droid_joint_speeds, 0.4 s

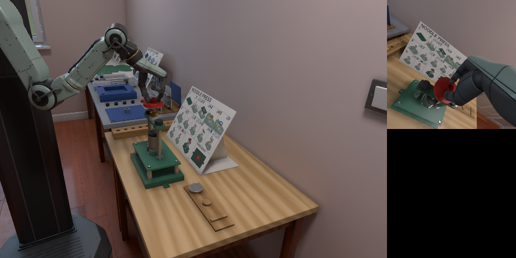R joints -57 15 119 15 -100 -18, 303 472 1077, 0 0 -100, 13 99 0, 11, tips 20 35 148, 21 75 150, 8 54 75, -14 52 67. Torso joints 765. Base. Camera 1246 85 1397, -78 47 -40, 51 86 3

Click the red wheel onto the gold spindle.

[0.00, -0.02, -0.02, 0.00, 0.03, -0.01, 1.00, 0.000, 0.000, 0.000, 0.000, 0.000, 0.000, 0.000, 0.000, 0.000, 0.000, 0.000, 0.000, 0.000, 0.000, 0.000, 0.000]
